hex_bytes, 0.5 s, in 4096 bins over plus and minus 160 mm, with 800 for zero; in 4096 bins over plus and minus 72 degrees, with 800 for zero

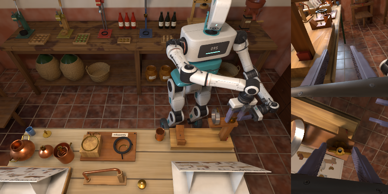R 487 853 587, 0 100 -1, 98 0 20, 62. L 581 1007 718, -96 27 -6, -6 3 100, 52. Base. Camera 1113, -1 75 67, 100 1 0

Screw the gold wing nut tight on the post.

8098008007FF8018FFADC800800800800800800989800800800
